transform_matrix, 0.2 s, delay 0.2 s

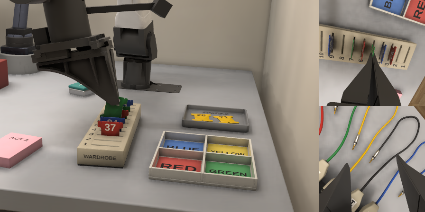R 319 -318 854, 53 23 -81, 76 -56 34, 75. L 385 331 813, 5 21 -98, 99 8 7, 1. Camera 949 472 984, -95 -13 -30, -15 99 4
right matrix: 0.380 0.755 0.534 0.319 0.796 -0.561 0.228 -0.318 0.472 0.339 -0.814 0.854; gripper: 0.075
left matrix: -0.096 0.994 0.049 0.385 0.974 0.083 0.213 0.331 0.207 0.068 -0.976 0.813; gripper: 0.001

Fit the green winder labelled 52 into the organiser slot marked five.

right matrix: 0.379 0.755 0.534 0.319 0.796 -0.561 0.228 -0.318 0.472 0.339 -0.814 0.854
left matrix: -0.094 0.995 0.041 0.387 0.972 0.082 0.222 0.332 0.218 0.061 -0.974 0.808; gripper: 0.000
